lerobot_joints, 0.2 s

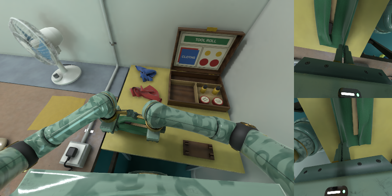R joints 47 16 -77 111 89 -128 45, 314 -17 834, 0 0 -100, 99 -10 0, 2. L joints 27 33 -48 121 90 -135 12, 339 165 835, -1 0 -100, -99 11 1, 7. Torso joints 354. Base. Head 3 54. Camera 133 4 1380, 58 3 -81, 5 -100 0
{"right_j1.pos": 46.5, "right_j2.pos": 15.8, "right_j3.pos": -76.9, "right_j4.pos": 110.7, "right_j5.pos": 89.1, "right_j6.pos": -127.6, "right_j7.pos": 45.4, "right_grip.pos": 2, "left_j1.pos": 27.1, "left_j2.pos": 33.3, "left_j3.pos": -47.9, "left_j4.pos": 120.5, "left_j5.pos": 90.3, "left_j6.pos": -135.1, "left_j7.pos": 12.1, "left_grip.pos": 6, "t1.pos": 354.0, "forward.pos": 0.0, "left.pos": 0.0, "turn_left.pos": 0.0, "pan.pos": 2.9, "tilt.pos": 54.4}

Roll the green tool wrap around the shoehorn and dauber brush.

{"right_j1.pos": 48.4, "right_j2.pos": 15.8, "right_j3.pos": -76.0, "right_j4.pos": 110.0, "right_j5.pos": 91.4, "right_j6.pos": -128.2, "right_j7.pos": 45.1, "right_grip.pos": 0, "left_j1.pos": 29.8, "left_j2.pos": 33.0, "left_j3.pos": -48.1, "left_j4.pos": 119.3, "left_j5.pos": 93.2, "left_j6.pos": -136.2, "left_j7.pos": 13.1, "left_grip.pos": 6, "t1.pos": 354.1, "forward.pos": 0.0, "left.pos": 0.1, "turn_left.pos": 0.0, "pan.pos": 3.1, "tilt.pos": 54.4}
